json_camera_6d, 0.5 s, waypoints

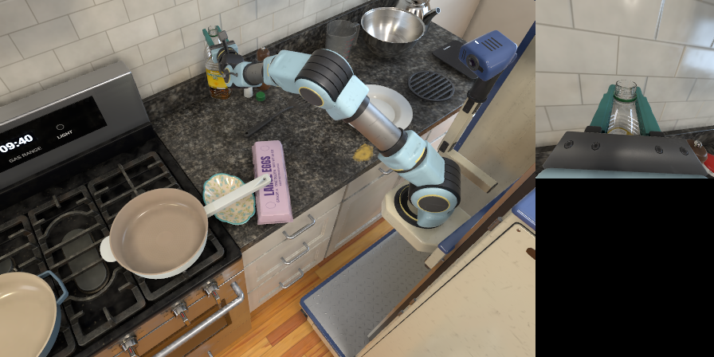R -184 -484 1203, -40 -75 52, 92 -33 22, 33. Camera 1895, 0 -58 -82
{"arm": {"position": [-0.184, -0.484, 1.203], "rotation": [-0.005, -0.567, -0.823, 0.916, -0.333, 0.224], "gripper": 0.033}}

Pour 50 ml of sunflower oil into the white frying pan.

{"arm": {"position": [-0.185, -0.484, 1.199], "rotation": [-0.003, -0.565, -0.825, 0.916, -0.333, 0.224], "gripper": 0.000}}
